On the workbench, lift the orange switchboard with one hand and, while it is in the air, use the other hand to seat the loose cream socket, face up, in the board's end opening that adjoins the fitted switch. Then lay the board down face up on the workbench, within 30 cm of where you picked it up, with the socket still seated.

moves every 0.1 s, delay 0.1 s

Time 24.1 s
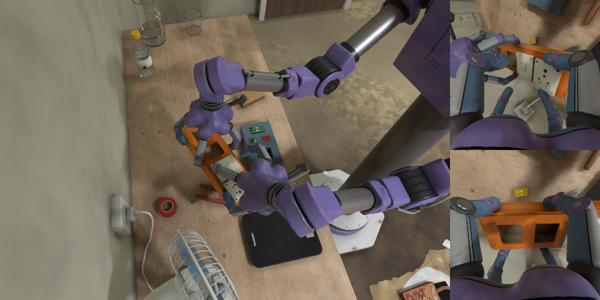C560 R490692367489599493481491402127t500422679i569491679m493569679r432509678 L513677335456567560583556498101t500564679i558500678m500442678r435497680

Rt498518499 Lt500504499i509500500m500491500r496501499
Rt498518499 Lt500499500r499502500
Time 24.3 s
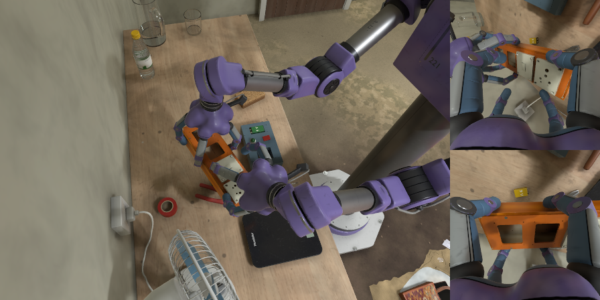C560 R490692367489599493481491402127t500422679i569491679m493569679r432509678 L513677335456567560583556498117t500571679i566500679m500434679r430499679

Rt498518499 L500494500
R500499500498500499500t498518499 L500483500r501501500
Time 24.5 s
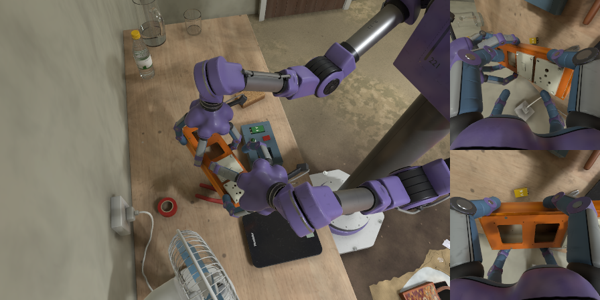C560 R490692367489599493481491402127t500422679i569491679m493569679r432509678 L513677335456567559583556498121t500571678i569500678m500431678r429499679

Rt498518499 L494479496
Rt498518499 L484486490r501500500
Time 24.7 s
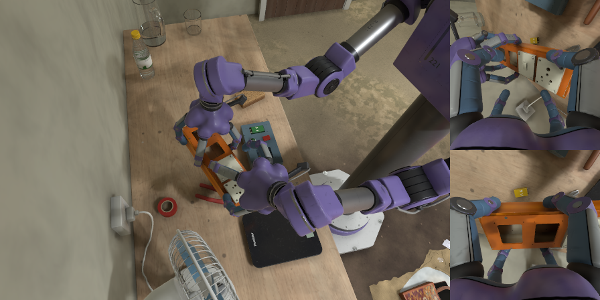C560 R490692367489599493481491402127t500422679i569491679m493569679r432509678 L513674335456567560583556498120t500570679i569500678m500431678r429500679

Rt498518499 L477497485
Rt498518499 L476503484
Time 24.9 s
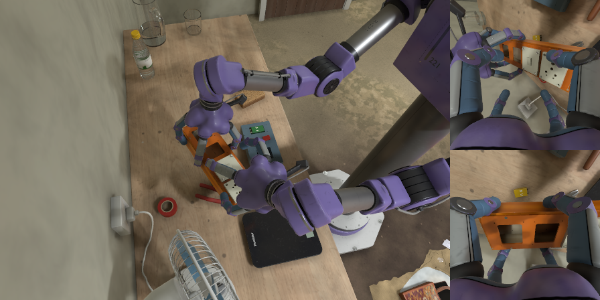C560 R490692367489599492481490402127t500422679i569491679m493569679r432509678 L510671333456567559583556498120t500570679i570500678m500430678r429500679

Rt498518499 L482506488
Rt498518499 L491508494
